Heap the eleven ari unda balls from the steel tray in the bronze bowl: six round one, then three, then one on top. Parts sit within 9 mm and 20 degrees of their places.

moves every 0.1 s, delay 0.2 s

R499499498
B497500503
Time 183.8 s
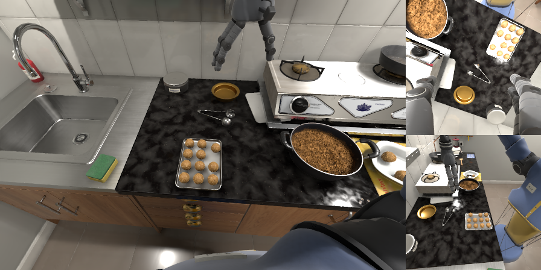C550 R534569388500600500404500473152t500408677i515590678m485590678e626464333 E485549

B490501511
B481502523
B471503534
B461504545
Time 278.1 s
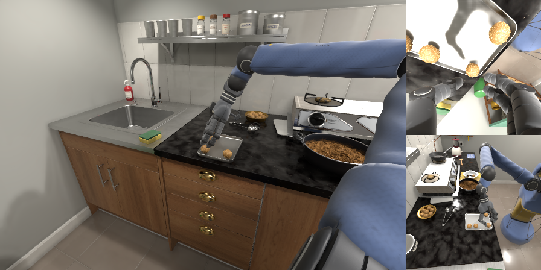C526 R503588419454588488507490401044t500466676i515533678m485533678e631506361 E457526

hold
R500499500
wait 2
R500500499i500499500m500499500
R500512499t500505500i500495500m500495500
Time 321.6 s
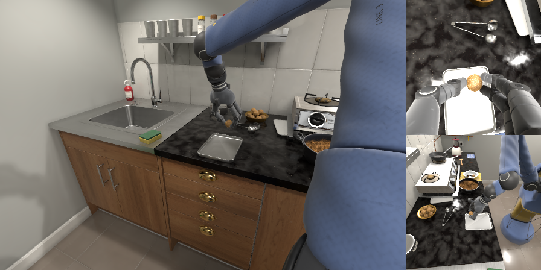C526 R528580443527593525584490446027t500475676i515525678m485525678e582458355 E457526

R490526486499506501500
R495519494499504500500
R498509497499502500500
R499502498
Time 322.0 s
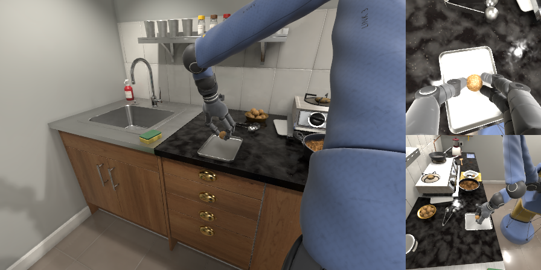C526 R521590434529593522579490440027t500475676i515525678m485525678e578459359 E457526

hold
hold
R500505499
R500511499
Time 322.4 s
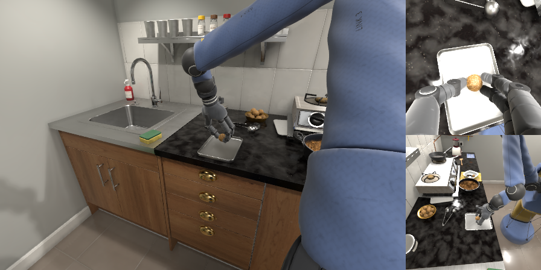C526 R521592434529593521578489439027t500475676i515525678m485525678e576460361 E457526

R501513499
R500510499
R500506499
R499503498
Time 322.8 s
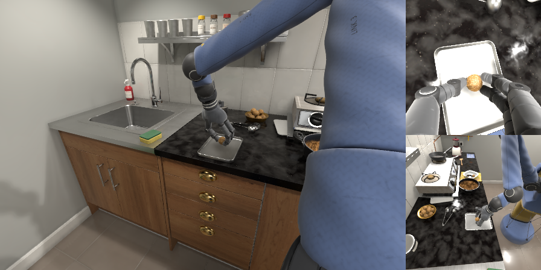C526 R521596434529593521578489439027t500475676i515525678m485525678e576462363 E457526

hold
R500499499
hold
hold
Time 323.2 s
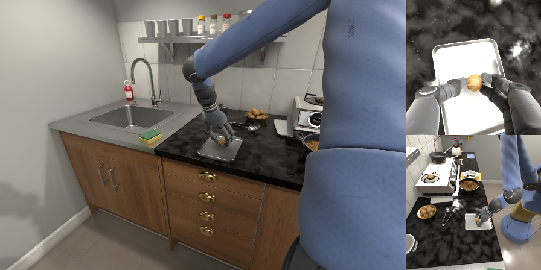C526 R521598434529593521578489439027t500475676i515525678m485525678e576463364 E457526

Rt500505499i500496499m500495499
R500499498t500502500i500498500m500498500
Rt500499500i500501500m500501500
Rt500498500i500502500m500502500
R500499499t500497500i500504500m500504500
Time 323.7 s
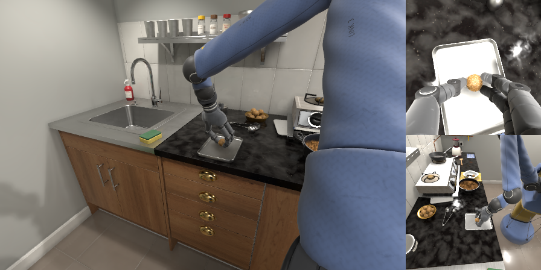C526 R521598434529593521578489439028t500475677i515525678m485525678e576463364 E457526

R500497499t500496500i500505500m500505500
R500489499t500493500i500506500m500506500
R500480500
R500470506500502502500
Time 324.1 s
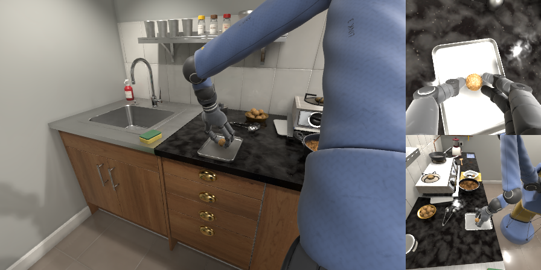C526 R521598434529593521578489439035t500471677i515529678m485529679e576463364 E457526

R501466515499505503500
R503470530498506503500
R505479544498506503500
R508489553499506503500
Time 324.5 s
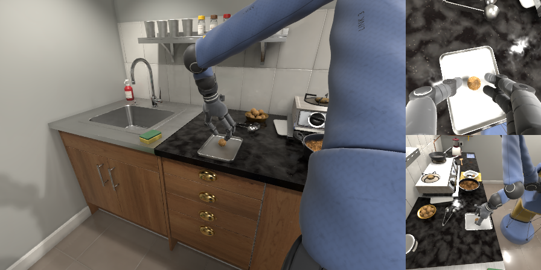C526 R521588437527594519577491437045t500466677i515533678m485533679e577460361 E457526

R512495554499506503500
R515497553499505503500
R518497552500505503500
R521498551500506503500e487523525
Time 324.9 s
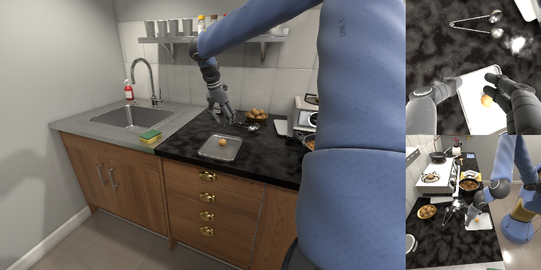C526 R524583457525596513571492430045t500465677i515533678m485533679e571463366 E457526

R525498550500506503500e486525525
R529499548500506503500e486525524
R532498546501505502500e486525524
R535497543501505503500
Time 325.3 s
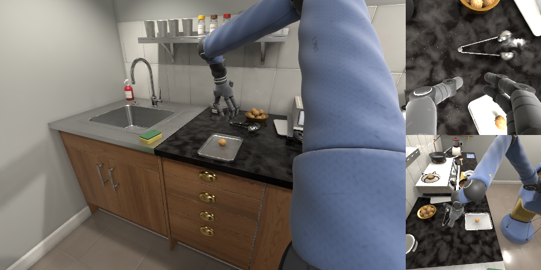C526 R533583479521597509565493425045t500465677i515533678m485533679e565471375 E457526

R538498540500506503500
R541498537500506503500
R542498535501505503500
R545498532501505503500
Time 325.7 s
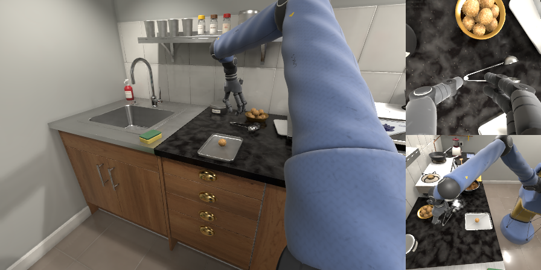C526 R547583498517598506559495420045t500465677i515533678m485533679e559481383 E457526

R548498529501506503500
R550499526500506503500
R550499523500505503500e489558529
R545499519501505502500e497554524
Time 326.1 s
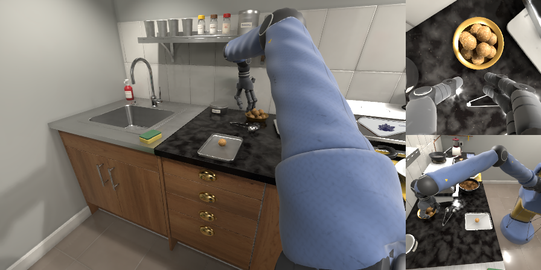C526 R566583512512599504552497415045t500465677i515533678m485533679e554493392 E457526

R539499514501505502500e507541516
R530500508501505502500e511529510
R521501503501504502500e512520506
R511501501501502501500e508514504
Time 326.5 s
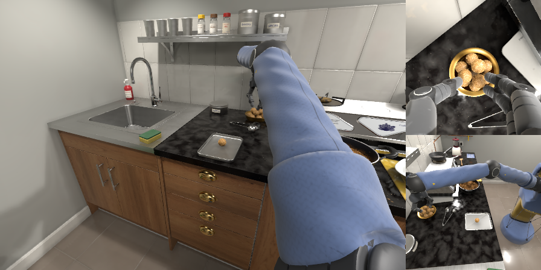C526 R585583521508600502546498411045t500465677i515533678m485533679e552510400 E457526

Re504510503
hold
hold
R502509496t500505500i500496500m500495500e505509503
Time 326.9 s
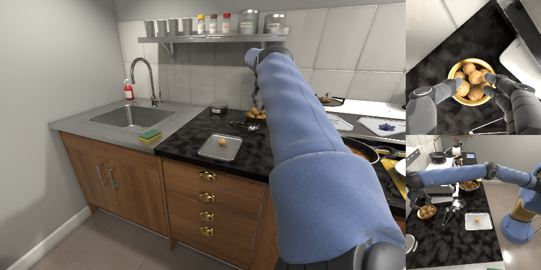C526 R591584523506600502542499409045t500465677i515533678m485533679e555513401 E457526

R504519496t500506500i500495500m500494500e509506501
R504519496t500506500i500495500m500494500e509507501
R502512497t500506500i500495500m500494500e504511503
Rt500506500i500495500m500494500e502511504
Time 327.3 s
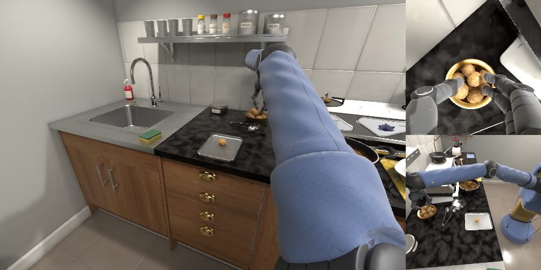C526 R591588523506600502542499409038t500469677i515530678m485529679e558511400 E457526

Rt500501500i500495500m500499500
Ri500495500
Ri500495500
Rt500505499i500499500m500496499
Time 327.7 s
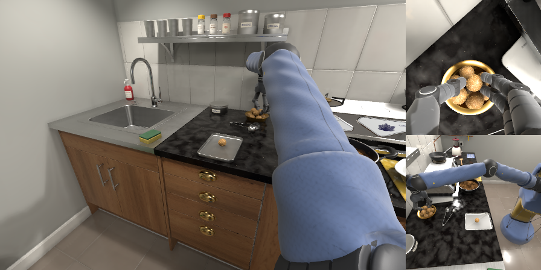C526 R592591523506600502542499409029t500473677i515524678m485526679e559511399 E457526

Rt500509498i500498499m500494499
Rt500511497i500496498m500492498
Ri500495498
R500495498i500494498
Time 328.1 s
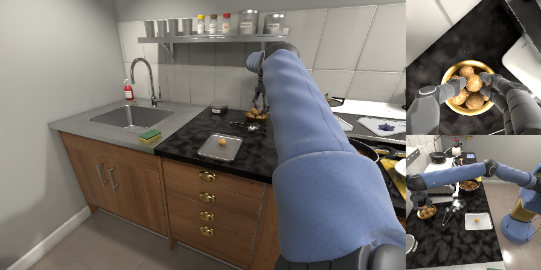C526 R592591523506600502542500409028t500474677i515523678m485525678e559511399 E457526

R500491498t500508497
R500484498
R497479497500501500500
R485479493500504501500
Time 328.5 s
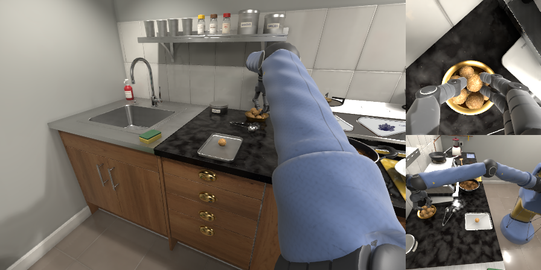C526 R592590523506600502542499409026t500475677i515523678m485525678e559510399 E457526

R470483489500508501500
R459488484500510501500
R453493480499511501500e486488496
R453497475499511502500e491486495
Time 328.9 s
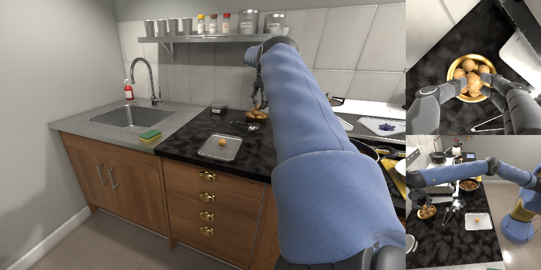C526 R586583521506600502537500407026t500475677i515523678m485525678e556505397 E457526

R453499473499511502500
R456499468499511502500
R459499465499511502500
R462498462499510502500
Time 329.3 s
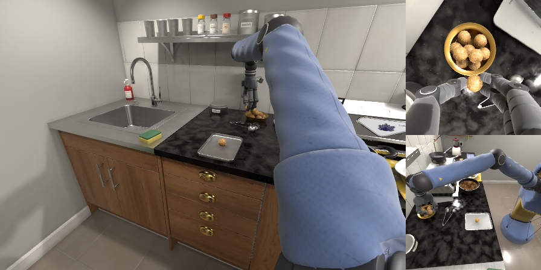C526 R566582512504600501522500403026t500475677i515523678m485525678e555494392 E457526

R465499459498510502500
R469499455498511502500
R473499452499511502500
R478498450499511502500
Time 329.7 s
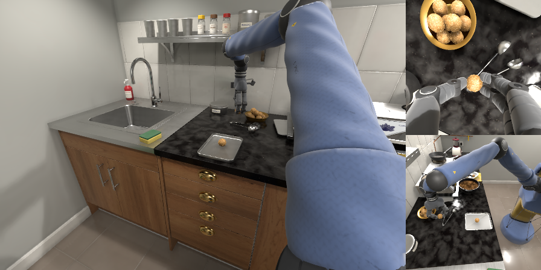C526 R550582497503600500508500400026t500475677i515523678m485525678e566483384 E457526

R482499448499510502500e533491481
R486499447498510502500e533492480
R490499445499511502500e532491478
R495502445499511502500e533494477
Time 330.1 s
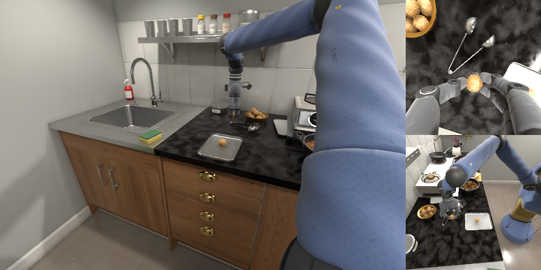C526 R539582477501600500492500400026t500475677i515523678m485525678e583478374 E457526

R498507446499511502500e536502480
R500513454498510502500
R502518464498510502500
R502520478499509502500
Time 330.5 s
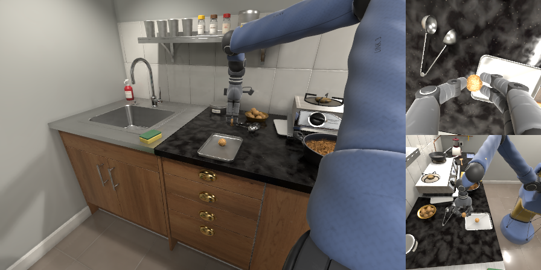C526 R536583455499600501477501403026t500475677i515523678m485525678e599475364 E457526

R501517488499507501500
R500509495
R500502498499501500500
hold
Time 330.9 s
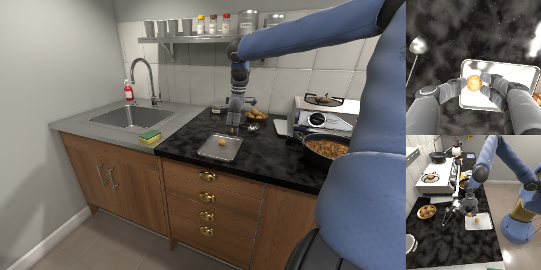C526 R536591445496600500465499406026t500475677i515523678m485525678e609481362 E457526

hold
hold
hold
R501504493
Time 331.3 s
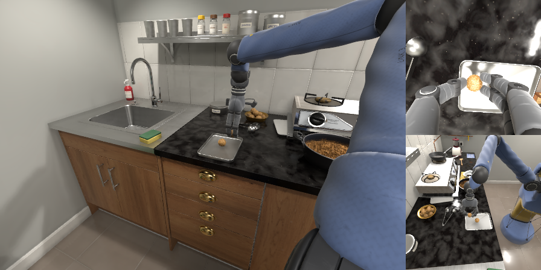C526 R536591445496600500464498407026t500476677i515523678m485525678e609481362 E457526

R503510487
R504511488
R502508493
R500506497
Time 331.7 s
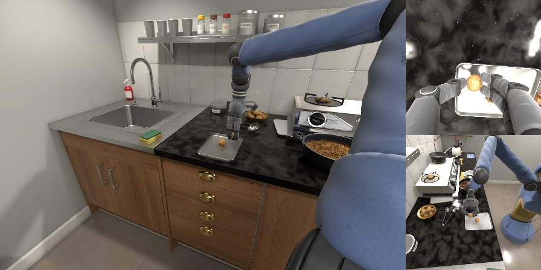C526 R537595442496600500464498407026t500476677i515523678m485525678e612483362 E457526

R500504498
R500501498
hold
hold
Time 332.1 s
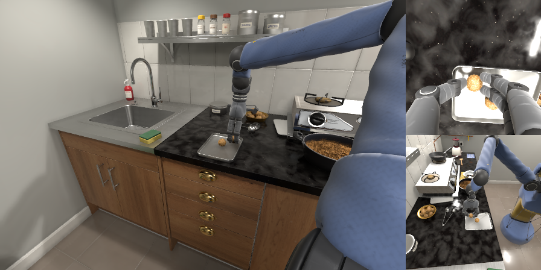C526 R538598441496600500464498407026t500475677i515523678m485525678e613485362 E457526

hold
R500499499t500504499i500497499m500496499
Rt500501500i500499500m500499500
R500499499t500499500i500502500m500502500
Rt500497500i500503500m500503500
Rt500496500i500504500m500504500
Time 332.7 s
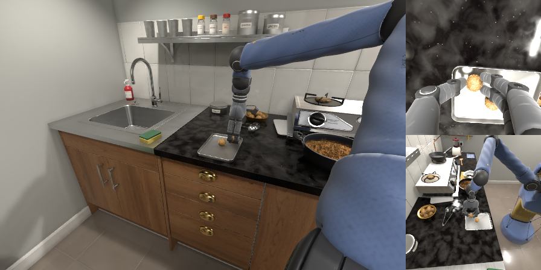C526 R538598441496600500464498407028t500474677i515523678m485526679e613485362 E457526

R500496498t500492500i500508500m500508500
R500489498m500505500
R500480500501501500500
R499470506502508499500e485477492
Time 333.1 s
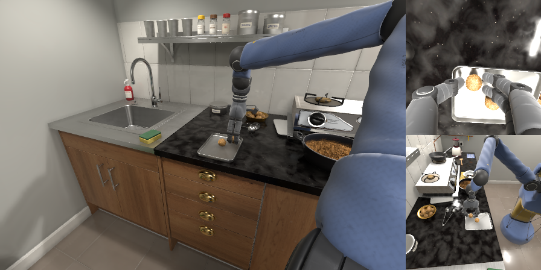C526 R538597441496600499464498407040t500468677i515530678m485532679e613485362 E457526

R499465515502515499500e476471493
R500468530502518498500
R504479545502518498500
R507490554503518498500
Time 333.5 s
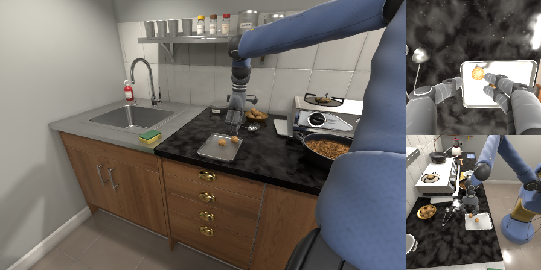C526 R537586446498600502452501412045t500465677i515533678m485533679e608477359 E457526

R509496555503519498500
R513497554503519498500
R516497553503518498500
R520498552503518497500
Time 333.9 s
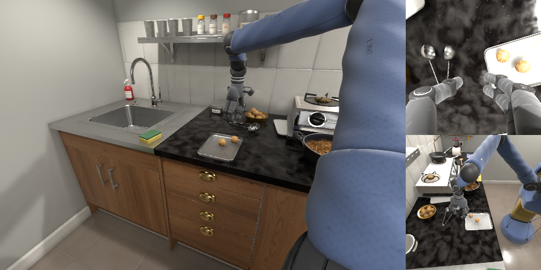C526 R541582468501600504430504429045t500465677i515533678m485533679e594475366 E457526

R523498551503519497500
R526498550503519497500
R529499548503518497500e456524530
R531499545503515497500e454526530
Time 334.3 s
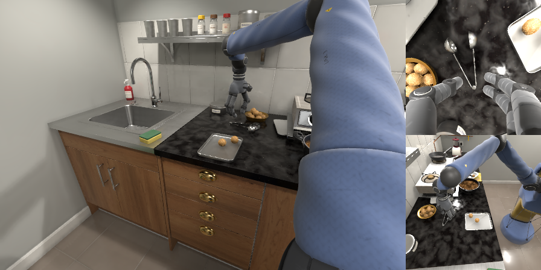C526 R549582491506600505414507450045t500465677i515533678m485533679e578479377 E457526

R534498542502512497500e453531529
R537497540502507498500e459538530
R538498538e468543528
R538499533e479544525
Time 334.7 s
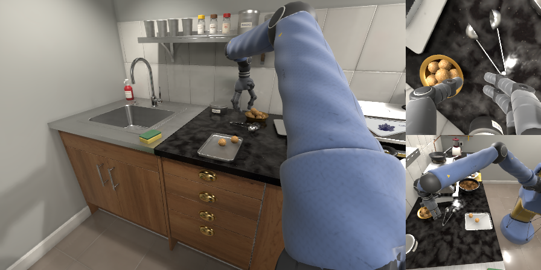C526 R563582510510599504406511469045t500465677i515533678m485533679e559488388 E457526

R536499527e489547523
R528500520
R520501512
R512501505
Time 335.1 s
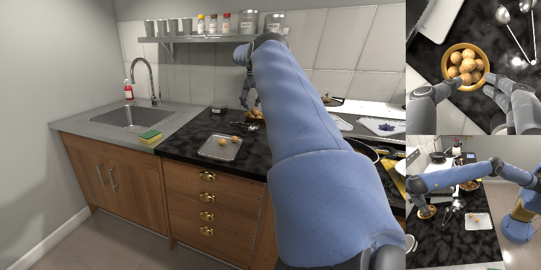C526 R578582523510599504405511470045t500465677i515533678m485533679e549504398 E457526

hold
hold
hold
R500510499498501501500t500503500i500497500m500496500e500525509
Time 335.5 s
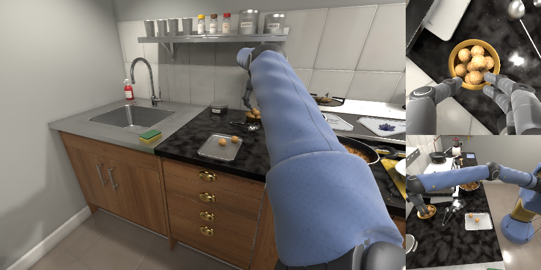C526 R582583526511599505405512470045t500465677i515533678m485533679e550511401 E457526

R501520500495502502500t500506500i500495500m500493500e501535512
R502521500495502502500i500495500
R501512498497502502500t500506500i500495500m500493499
R500503496t500506500i500495500m500493499
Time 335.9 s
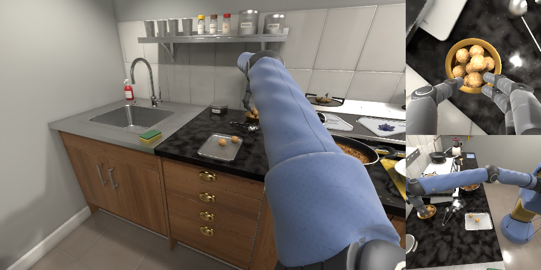C526 R582589527509600500405509471037t500469677i515529678m485528679e549516402 E457526

Rt500506500i500501500m500494500
Rt500502500i500499500m500499500
Rt500504498i500496499m500498499
Rt500506497i500493498m500495498
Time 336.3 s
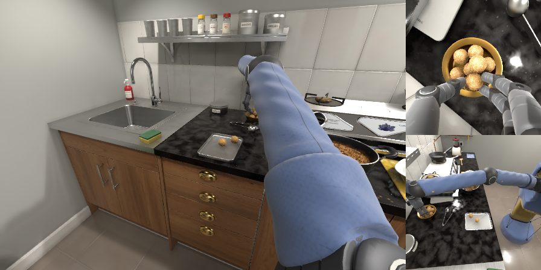C526 R582591527508600498404507472029t500474677i515528678m485524679e550520403 E457526

hold
hold
hold
R499494498e502510503
